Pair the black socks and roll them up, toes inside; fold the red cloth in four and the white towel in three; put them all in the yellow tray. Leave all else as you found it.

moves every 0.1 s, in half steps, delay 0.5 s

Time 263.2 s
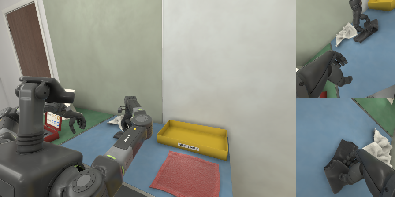C515 R464616465536590477423543546043t515517624i521574626m504577625r487576622l472575610e490571395 L390594438500600500454500411044t515483624i521424625m504423625r487423622l473421610e304568426

R509472493517502530500
R519474488519504530500
R526482481519508530500
R534490474521510530500e574534442
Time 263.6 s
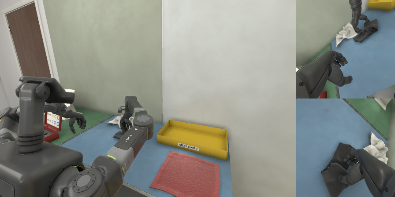C515 R461615466530594481420535548048t515515625i521578625m504578625r487579622l472581609e493571394 L390594438500600500454500411044t515483624i521424625m504423625r487423622l473421610e304568426

R541496470521512530500e574538434
R543496467521512530500e567542431
R541500468519512528500
R537506472517512524500
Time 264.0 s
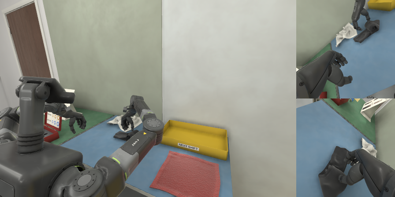C515 R462610466511599493415513552048t515515625i521578625m504578625r487579622l472581609e504574387 L391594438500600500454500411044t515483624i521424625m504423625r487423622l473421610e304568426

R532512477514510521500
R520524484510506515500
R511534491505502508500
R504542496502502504500
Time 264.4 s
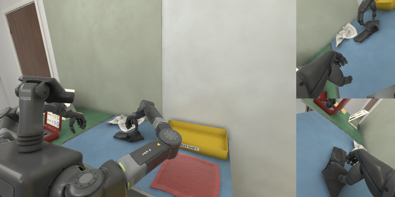C515 R469609461489599509420486559048t515515625i521578625m504578625r487579622l472581609e520582373 L391594438500600500454500411044t515483624i521424625m504423625r487423622l473421610e303567426

R502540498
R500530496500500500500
R500520496
R500510498
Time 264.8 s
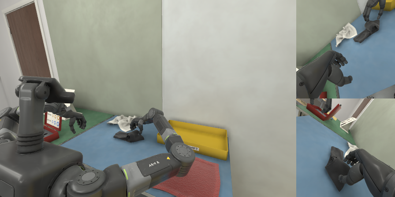C515 R475612456475595520428468562048t515515625i521578625m504578625r487579622l472581609e527591362 L391594438500600500454500411044t515483624i521424625m504423625r487423622l473421610e303568426

hold
hold
hold
hold
